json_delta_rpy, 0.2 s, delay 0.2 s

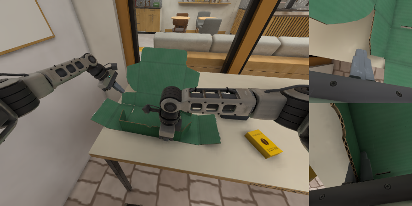R 381 -19 15, 1 0 -100, 99 -11 1, 3. L 624 234 55, 18 -51 -84, -96 10 -27, 0. Base. Head 5 43. Camera 122 7 445, 73 6 -68, 9 -100 0

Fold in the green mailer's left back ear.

{"right": {"grip": 0.00}, "left": {"position": {"x": -32.6, "y": 4.1, "z": -0.3}}}
